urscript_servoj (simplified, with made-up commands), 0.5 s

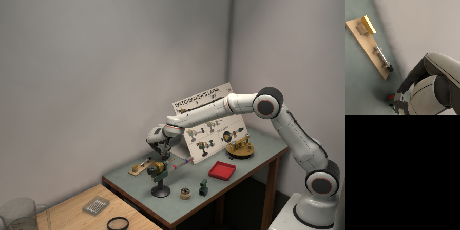R joints -12 35 85 -66 41 27, 802 33 41, 5 -50 -87, 100 8 1, 2, tips 20 48 176, 24 81 178, 9 62 99, -14 57 88, -30 56 79. Torso joints 367. Camera -179 1292 978, 54 -73 -42, -81 -59 0
servoj([-0.2161, 0.6073, 1.4765, -1.1541, 0.7166, 0.4650])
rq_move(252)
set_thumb([0.020, 0.048, 0.176])
set_index([0.024, 0.081, 0.178])
set_middle([0.009, 0.062, 0.099])
set_ring([-0.014, 0.057, 0.088])
set_little([-0.030, 0.056, 0.079])
set_torso([0.367])

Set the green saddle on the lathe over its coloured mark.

servoj([-0.2172, 0.5788, 1.4556, -1.1087, 0.7521, 0.3874])
rq_move(255)
set_thumb([0.026, 0.085, 0.161])
set_index([0.030, 0.045, 0.160])
set_middle([0.009, 0.062, 0.091])
set_ring([-0.014, 0.059, 0.081])
set_little([-0.030, 0.059, 0.073])
